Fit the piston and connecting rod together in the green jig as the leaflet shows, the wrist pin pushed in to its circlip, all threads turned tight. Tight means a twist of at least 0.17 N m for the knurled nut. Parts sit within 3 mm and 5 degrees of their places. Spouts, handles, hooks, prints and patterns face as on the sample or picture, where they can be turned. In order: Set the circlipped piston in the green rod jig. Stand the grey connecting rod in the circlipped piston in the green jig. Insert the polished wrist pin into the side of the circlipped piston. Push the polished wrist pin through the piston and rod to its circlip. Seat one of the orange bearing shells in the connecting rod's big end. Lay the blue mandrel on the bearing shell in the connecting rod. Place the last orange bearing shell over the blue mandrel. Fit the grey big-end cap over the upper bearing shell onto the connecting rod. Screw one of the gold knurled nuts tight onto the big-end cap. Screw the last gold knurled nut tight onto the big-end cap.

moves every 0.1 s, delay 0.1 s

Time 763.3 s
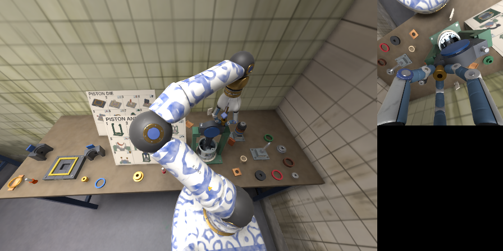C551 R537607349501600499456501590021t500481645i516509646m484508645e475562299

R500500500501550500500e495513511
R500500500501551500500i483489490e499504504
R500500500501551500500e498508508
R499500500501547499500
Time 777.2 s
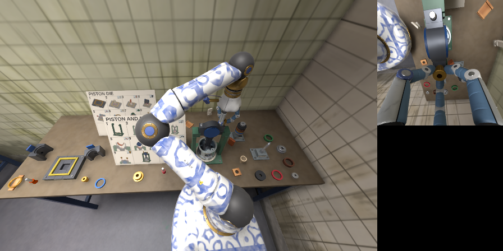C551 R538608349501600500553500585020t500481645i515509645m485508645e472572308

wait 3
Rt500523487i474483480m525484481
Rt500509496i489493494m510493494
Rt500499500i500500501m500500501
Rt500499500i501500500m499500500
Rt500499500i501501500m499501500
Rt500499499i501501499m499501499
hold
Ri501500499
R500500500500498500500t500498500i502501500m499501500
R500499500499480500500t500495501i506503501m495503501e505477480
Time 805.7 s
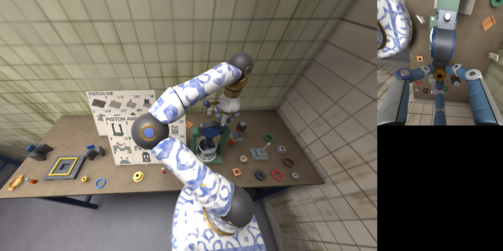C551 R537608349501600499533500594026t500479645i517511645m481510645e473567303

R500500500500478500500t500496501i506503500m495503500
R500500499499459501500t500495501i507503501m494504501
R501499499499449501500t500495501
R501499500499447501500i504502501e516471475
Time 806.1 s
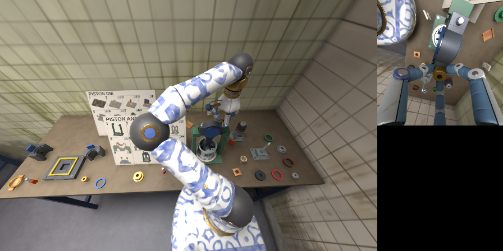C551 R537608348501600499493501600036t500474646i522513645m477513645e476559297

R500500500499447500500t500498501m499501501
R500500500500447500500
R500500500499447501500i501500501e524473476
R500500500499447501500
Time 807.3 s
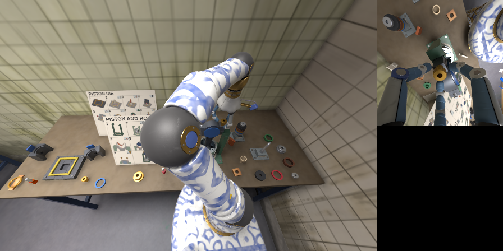C551 R537608349501600498433499426041t500472647i525514647m475514647e491543282

R500499500499447501500e499500500
R500499500500447501500e499500500
R500500500500447501500e500500499
R500500500499447501500e500500499
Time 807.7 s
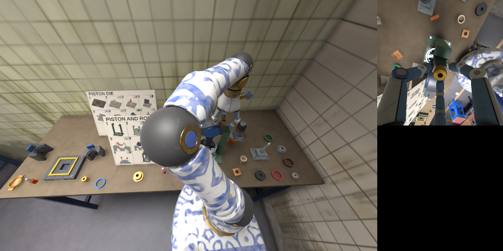C551 R537608349501600498505498400041t500472647i525514647m475514647e491543282

R500500500499447501500e500500500
R501500500499447501500e500500500
R500500500499447501500e500500499
R500500500499446501500e500500499
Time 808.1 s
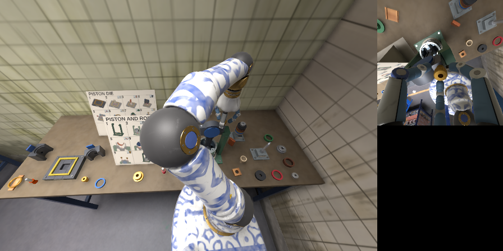C551 R537608349502600498574498432041t500472647i525514647m475514647e491543282

R500500500499446501500e499500499
R500500500499447501500t500503500i497498500m502499500e502498498
R500500500499447501500t500503499i496498499m503498499e513491491
R501500499499450501500t500508497i490494496m510494496
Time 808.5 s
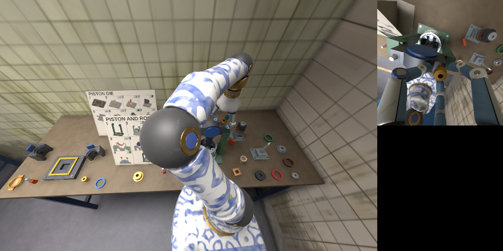C551 R537608349502600499600498504039t500473647i524513647m476514647e493541280

R501499499500469501500t500501500i498499500m501499500
R500499500500489501500t500506498i493496497m507496497
R499500501500498500500t500509497i487493494m511494495
Rt500511496m512493495
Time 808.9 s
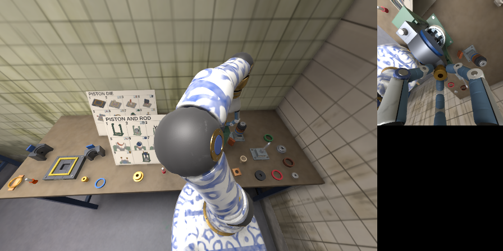C551 R537608349501600499591499541026t500478645i518510645m482510644e498538277

Rt500509497i487493494m512493495
hold
Rm512494494
Ri487493493
Rt500508496m513493493
Ri487492493
Rt500509496i486492493m514493493
Ri486492492
hold
R500500500t500510496i485492492m515492492
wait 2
R500500500500522500500t500515492i479488486m521488487
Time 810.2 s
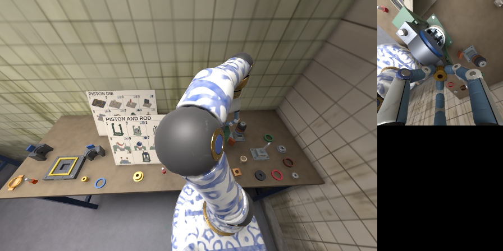C551 R537608349502600499591499541021t500482644i516509644m483509644e498538277

R500500500501544499500t500516491i477487485m523488485
R500500500501553499500m522487486
R500500500501553499500
R500500500501553499500i476488485
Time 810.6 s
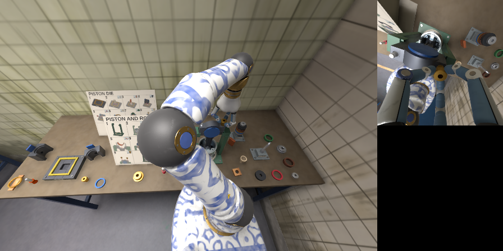C551 R537608349502600499596498473021t500482644i516509644m484510644e486546285

R499500500501553499500
R500500500501553499500e478528526
R500500500500553500500
R499500500500553499500
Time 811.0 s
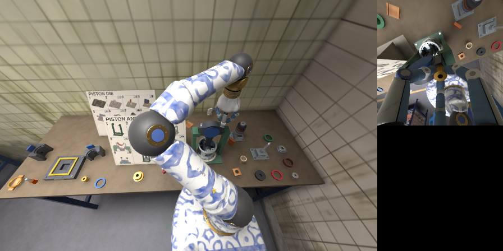C551 R537608349501600498549498413021t500482644i516509644m484510644e477558295

R499500500501553499500
R499500500501553499500e493519516
R500500500501553499500e498507506
R500499500501553499500e500501501
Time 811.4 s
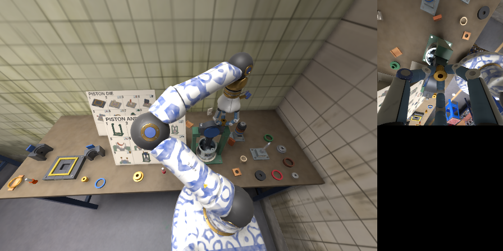C551 R537608349501600498473499404021t500482644i516508644m485510644e473565302

R499499500501553499500i475489484m521485486e501498499
R499500500500553500500e500500501
R500500500501553500500e501500501
R500499500501553499500i474492484m519485486e500501500
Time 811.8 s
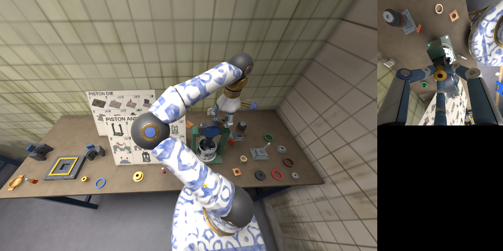C551 R537608349501600499413500450021t500481644i517507644m486510644e474565302

R500499500500553499500e500500500
R500500500500554499500e500498499
R500500500501554499500i471495484m517484487e500499499
R499499499501554499500i469498483m514482488e500499498
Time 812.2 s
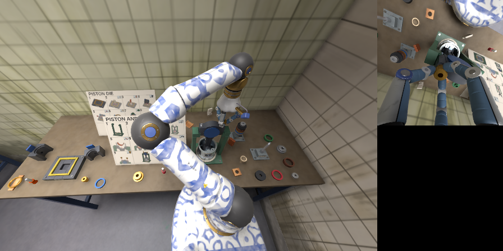C551 R537609349501600499403501525021t500482644i519502644m489514643e473565301

R500499500500485500500i469501485m512478488e500500500
R500499500499462501500t501517491i469504485m511475487
hold
R500500503t501517491i473502486m518477485
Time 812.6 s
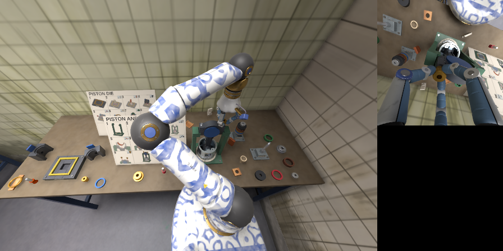C551 R537608348501600499401501512020t500482644i515504643m484512644e474565302

hold
R500500501
Ri473503486m518476484
Rm517476485
hold
R500500501
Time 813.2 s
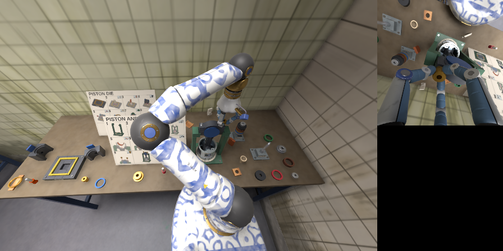C551 R537609348501600499401501512020t500482644i514506643m484512644e474565301

hold
Ri473503486m517475484
hold
Rt501514494i479500490m516480488
Rt500505498i493499497m506493497
Rt500500499i502498500m500501500
R500500502t500500499i502498500m499501500
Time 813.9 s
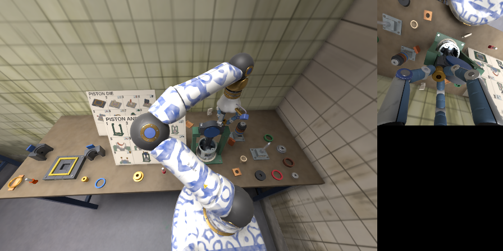C551 R537608348501600499401501512022t500480645i514508644m483512644e474565301

R500499503500498500500t500499499i502499500m498501500
R500499503500480500500t500499500i502501500m498501500
R500500502499458500500t500502499i498499499m501499500
R500500500499446501500
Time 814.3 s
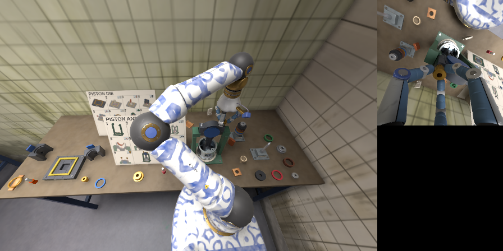C551 R537608349501600498402501482027t500478645i518509645m482513644e476560297

R501500500499447501500t500499501i499500500m499498501
R501500500500465500500t500503500i495496498m503496499
R500500501500486500500t500506498i492493496m507494497
Rt500505498i493494497m505496497
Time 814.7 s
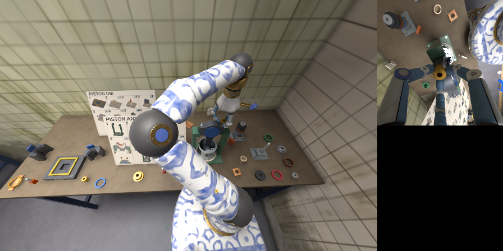C551 R537608349501600498424500435024t500478645i516511645m484509644e481552291

Rt500507498i491493496m506497498
Rt500515493i480486488m515491491
Rt500525487i470480477m527485481
Rt500527485i468478474m528483478
hold
Rt500526484
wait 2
R501499500500504500500
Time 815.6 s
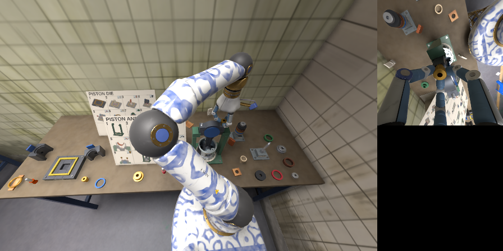C551 R537608349501600498424500435019t500481645i514512644m487508643e481552291

R501499500501508500500i470477474
R500499500501510500500
R500499500500510500500
R500499500500509500500t500524487i471479477m523484482
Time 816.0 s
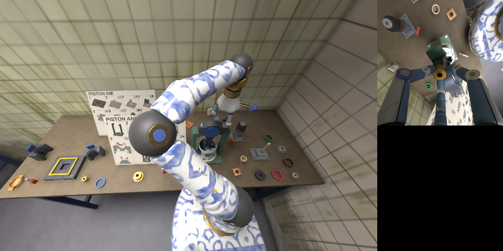C551 R537608349501600499416500445020t500480645i515510644m488510643e479554292

R500499500500509500500t500524486i470479476m524483481
R500499500500510500500t500526484i468479473m524481479
R501499500500510500500i467480473m524481480
R501499500500509500500m522481480
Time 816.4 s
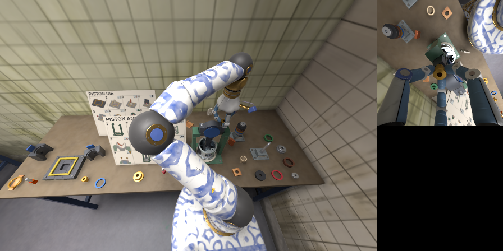C551 R537608349501600498410501457020t500480645i517508645m490510643e478556294

R501499500500510500500
R501499500500510500500i465483473m521479481
R501499499501509500500
R501499499501507500500m519478481
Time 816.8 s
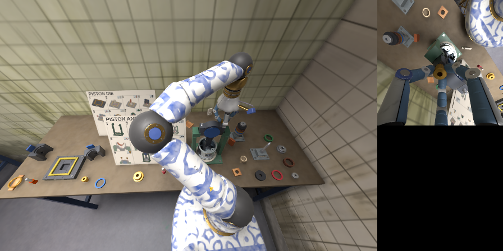C551 R537608349501600499405501468020t500480645i519507645m491511642e477558295

R501499499500506500500
R501500500500500500500i462486473m518477482
hold
hold
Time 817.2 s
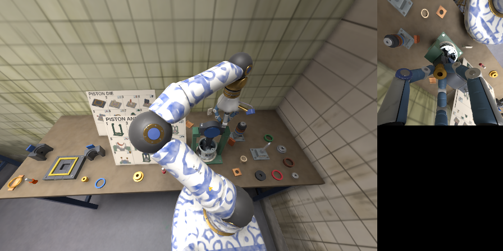C551 R537608349502600499405501470020t500480645i518507645m491511643e477559296

Rt501526484i462486472m518476481
hold
Rt501525486i463486473m518477482
Rt501513494i481493490m510490493
Rt500499500i499500500m501500500
Ri501500500m499500500
R500500499t500498500i500501500m498500500
Ri500501500m498499500
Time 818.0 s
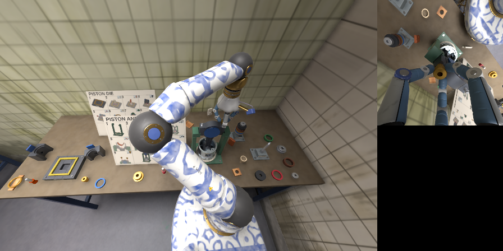C551 R537608349502600499405501470025t500478645i521508645m489513643e477559296

hold
R500495500
R500487500m500498499
R501480500t500495500i504503500m493502500
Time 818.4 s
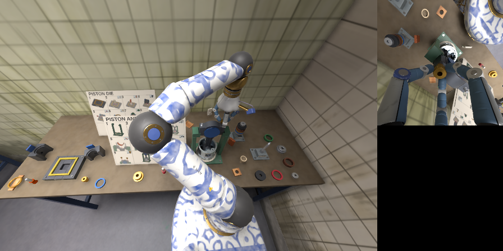C551 R537606349501600499405501470026t500477645i520508645m488512644e477558295

R501477500t500493501i504504501m490503502
R500478500t500495501i504505501m489503503
R500482500t500498501
R500489500m496500502
